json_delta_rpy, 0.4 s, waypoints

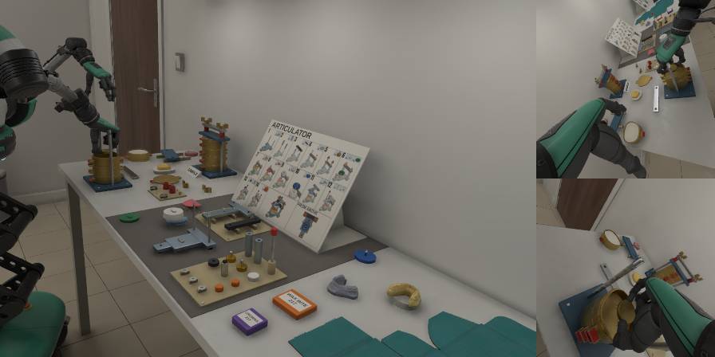R 429 57 110, 9 -5 -99, 62 79 2, 21, tips 17 22 106, 17 71 107, 6 45 63, -10 42 56, -22 41 51. L 369 350 263, 0 0 -100, -86 51 0, 96, tips 15 12 123, 24 -105 125, 6 -105 126, -10 -40 66, -21 -39 59. Base. Camera 650 -1449 513, 22 93 -31, 98 -21 6

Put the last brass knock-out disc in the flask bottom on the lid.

{"right": {"position": {"x": -0.1, "y": -0.3, "z": -2.1}, "rotation": {"roll": 0.0, "pitch": 0.3, "yaw": 0.0}, "grip": 0.07, "thumb": {"thumb_x": 0.0, "thumb_y": 3.7, "thumb_z": -1.2}, "index": {"index_x": 0.7, "index_y": -4.9, "index_z": -1.5}, "middle": {"middle_x": 0.0, "middle_y": -0.7, "middle_z": -0.4}, "ring": {"ring_x": -0.1, "ring_y": 0.2, "ring_z": -0.3}, "little": {"little_x": 0.7, "little_y": -0.8, "little_z": 0.7}}, "left": {"position": {"x": 0.5, "y": -0.3, "z": -0.3}, "rotation": {"roll": 0.0, "pitch": 0.1, "yaw": -0.1}, "thumb": {"thumb_x": 0.3, "thumb_y": 0.5, "thumb_z": 0.1}, "index": {"index_x": 0.0, "index_y": -0.1, "index_z": 0.4}, "middle": {"middle_x": 0.0, "middle_y": -0.2, "middle_z": 0.0}, "ring": {"ring_x": 0.0, "ring_y": 0.0, "ring_z": -0.1}, "little": {"little_x": 0.2, "little_y": 0.0, "little_z": 0.0}}}
